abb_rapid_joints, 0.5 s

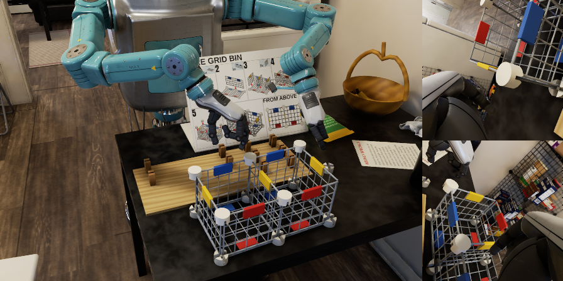R joints 88 15 -68 71 69 -63 4, 640 -4 199, 3 3 -100, 67 74 4, 33, tips 15 13 124, 15 80 125, 6 43 74. L joints 95 46 -94 96 47 -68 37, 621 274 138, 6 38 -92, -96 27 5, 33, tips 15 -13 125, 15 -80 125, 6 -44 74. Torso joints 235. Camera 1319 -299 681, -79 29 -54, 34 94 0
T_ROB_R: MoveAbsJ [88.2,14.9,-68.3,70.5,68.8,-63.4,4.0], vmax, fine, tool0;
T_ROB_R: g_MoveTo 33.3;
T_ROB_R: Set_thumb [15.4,13.4,124.4];
T_ROB_R: Set_index [14.9,80.3,125.4];
T_ROB_R: Set_middle [6.0,43.3,74.3];
T_ROB_L: MoveAbsJ [95.2,45.8,-93.7,96.2,46.8,-67.6,37.1], vmax, fine, tool0;
T_ROB_L: g_MoveTo 33.4;
T_ROB_L: Set_thumb [15.1,-13.2,124.6];
T_ROB_L: Set_index [14.6,-79.6,125.0];
T_ROB_L: Set_middle [6.4,-43.7,73.9];
Set_torso [235.1];

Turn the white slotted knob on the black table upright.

T_ROB_R: MoveAbsJ [88.3,14.9,-68.3,70.6,68.8,-63.5,4.0], vmax, fine, tool0;
T_ROB_R: g_MoveTo 33.5;
T_ROB_R: Set_thumb [15.5,12.7,124.3];
T_ROB_R: Set_index [14.8,80.4,125.4];
T_ROB_R: Set_middle [6.0,43.5,73.9];
T_ROB_L: MoveAbsJ [88.1,39.4,-101.3,90.6,27.8,-80.4,53.2], vmax, fine, tool0;
T_ROB_L: g_MoveTo 33.2;
T_ROB_L: Set_thumb [15.8,-13.6,124.2];
T_ROB_L: Set_index [14.7,-79.6,124.9];
T_ROB_L: Set_middle [6.4,-43.7,74.0];
Set_torso [234.2];
